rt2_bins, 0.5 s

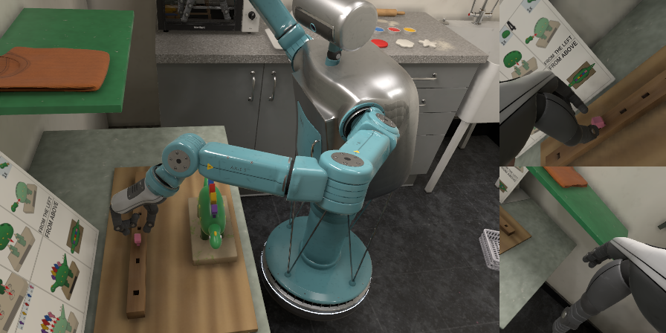R 460 -155 347, 0 0 -100, 100 0 0, 96, tips 15 -12 123, 21 106 124, 4 106 125. L 685 333 86, 0 0 -100, -100 2 0, 14, tips 15 -26 124, 15 -67 125, 6 -44 74. Base. Camera 643 907 720, -24 -73 -63, -97 25 8

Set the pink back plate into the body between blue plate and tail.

0 128 128 128 128 128 128 0 128 128 128 128 128 128 128 128 128 128 128 109 129 130 128 248 128 124 128 129 133 129 128 128 128 128 128 128
